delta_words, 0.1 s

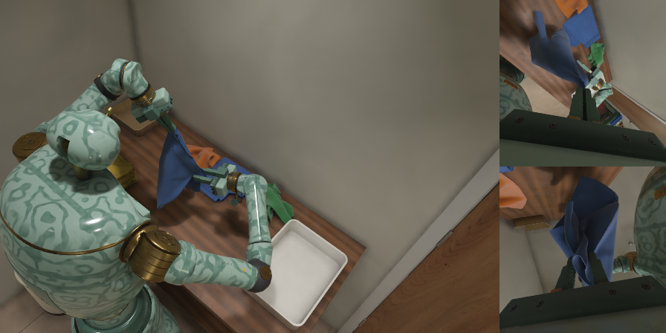R -73 996 823, -90 25 37, -38 1 -93, 26. L -159 785 824, 50 86 1, 85 -50 14, 3. Base. Camera 1249, 8 75 66, 99 -10 0

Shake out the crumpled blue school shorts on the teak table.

R right 0 tipaway 0 L right 0 tipaway 0 close 3 B500500500
